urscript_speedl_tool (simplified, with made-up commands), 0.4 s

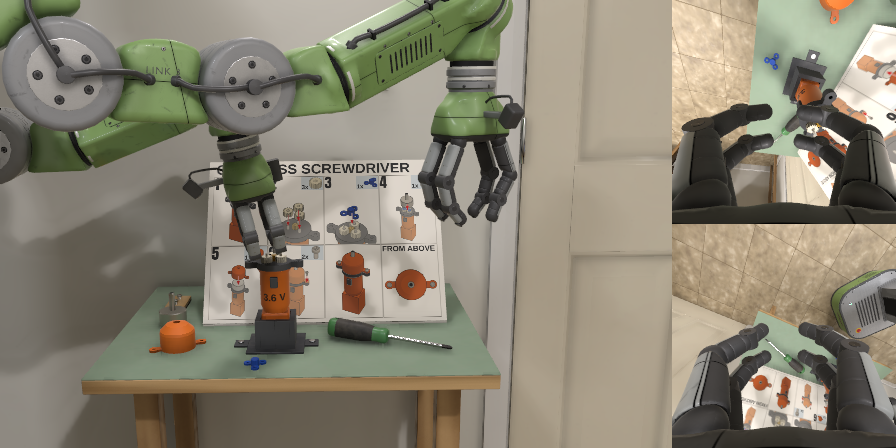R 165 168 843, 0 100 0, -89 0 -45, 33, tips 18 -24 147, 18 24 147, -18 24 147, -18 -24 147. L -106 255 962, 19 98 8, -24 -3 97, 23, tips 18 20 130, 18 -20 131, -18 -19 130, -18 19 130. Base. Camera 418, 0 21 98, 100 1 0

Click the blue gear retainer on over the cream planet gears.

right: speedl(in_tool([0.000, 0.000, 0.000, 0.00, 0.00, 0.00]), a=5)
right: rq_move(189)
right: set_thumb([0.000, 0.000, 0.000])
right: set_index([0.000, 0.000, 0.000])
right: set_middle([0.000, 0.000, 0.000])
right: set_ring([0.000, 0.000, 0.000])
left: speedl(in_tool([0.066, -0.036, 0.072, -0.53, -0.15, -1.66]), a=5)
left: rq_move(208)
left: set_thumb([0.000, 0.000, 0.000])
left: set_index([0.000, 0.000, 0.000])
left: set_middle([0.000, 0.000, 0.000])
left: set_ring([0.000, 0.000, 0.000])
set_base([0.000, 0.000, 0.000])
